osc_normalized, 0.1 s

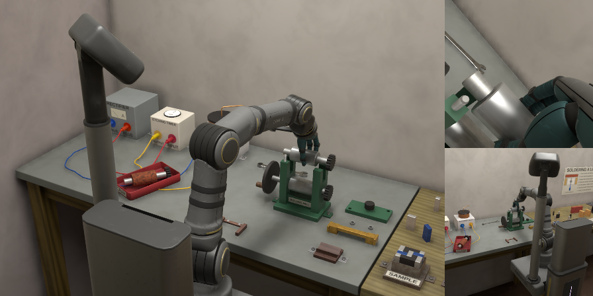R 533 -43 164, 0 -4 -100, 100 1 0, 31, tips 14 18 104, 18 62 105, 3 62 105. Base. Camera -874 -621 961, 76 46 -45, 51 -86 -1

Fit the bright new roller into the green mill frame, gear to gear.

[0.003, -0.002, -0.055, -0.007, -0.003, 0.000, 0.60, 0.000, 0.000, 0.000, 0.000, 0.000, 0.000, 0.000, 0.000, 0.000, 0.000, 0.000, 0.000]
